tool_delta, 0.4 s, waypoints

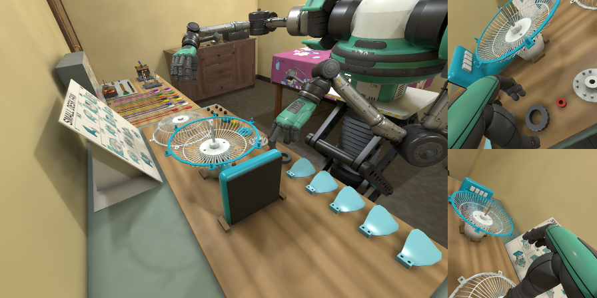R -141 210 754, -6 91 -41, -13 -42 -90, 96, tips 15 -12 123, 21 106 124, 4 106 125, -13 107 122, -28 104 102. L 154 355 519, 1 100 0, 87 -1 49, 72, tips 15 -3 124, 24 -90 125, 6 -90 125, -10 -40 66, -22 -39 59. Base. Camera 1246, -5 57 82, 100 9 0

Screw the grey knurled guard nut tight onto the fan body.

R500500500t500500500i500500500m500500500r500500500l500500500 L499498517500500499494t500495500i500504500m500504500r500500500l500500500 B500500500
